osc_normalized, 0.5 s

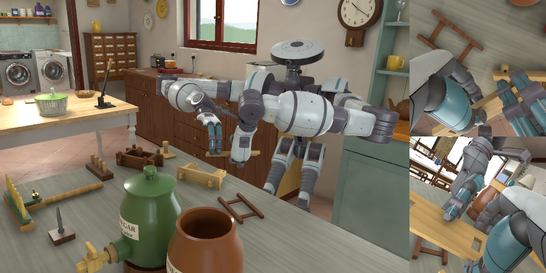R 728 -122 160, 41 30 -86, 70 51 50, 60, tips 21 17 153, 30 97 155, 6 97 154. L 708 -50 162, -70 -50 -51, -43 -28 86, 6, tips 22 -44 153, 29 -71 154, 6 -71 154. Base. Camera 1753 420 619, -82 -47 -33, -50 87 1

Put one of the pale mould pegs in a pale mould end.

[-0.005, -0.260, 0.128, -0.037, 0.051, -0.055, 0.11, -0.001, 0.055, -0.001, 0.000, -0.041, 0.000, 0.000, -0.044, 0.000, -0.085, -0.040, 0.002, 0.060, -0.094, -0.062, 1.00, 0.000, 0.000, 0.000, 0.000, 0.000, 0.000, 0.000, 0.000, 0.000, 0.000, 0.000, 0.000]
